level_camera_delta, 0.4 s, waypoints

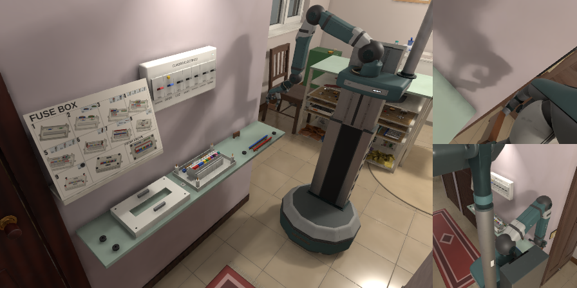R 392 788 1669, -2 100 2, -80 -3 60, 30, tips 15 15 124, 16 76 125, 6 44 64. Base. Camera 936, 1 56 83, 100 -3 0

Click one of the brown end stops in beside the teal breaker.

R500500500500500500486t502523495i502476494m500500500 B520500500
